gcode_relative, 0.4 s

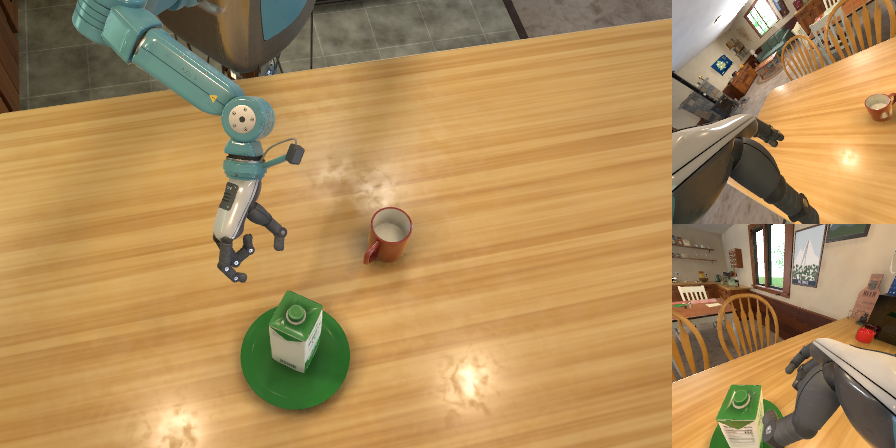R 525 -645 268, 60 -13 -79, -21 -98 1, 40, tips 15 9 116, 15 85 116, 6 43 74. L 466 -77 397, 0 0 -100, -100 0 0, 96, tips 15 12 123, 21 -106 124, 4 -106 125. Camera 818 -988 1246, -21 42 -88, 85 53 5

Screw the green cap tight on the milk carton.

T1 G91 G1 X-38.6 Y12.6 Z22.2 A0.0 B0.0 C0.0 S40.3
T2 G91 G1 X-0.1 Y-0.1 Z0.0
